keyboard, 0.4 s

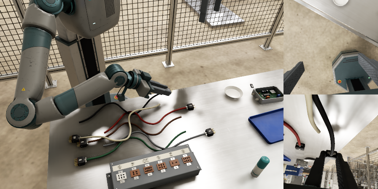R 98 649 695, 77 57 29, -36 0 93, 25. L 289 404 918, 0 100 0, -62 0 -78, 128. Camera 697, -1 70 72, 100 1 0

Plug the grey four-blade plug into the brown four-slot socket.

R> d36 r97 w11 k5 q9 j9 x25
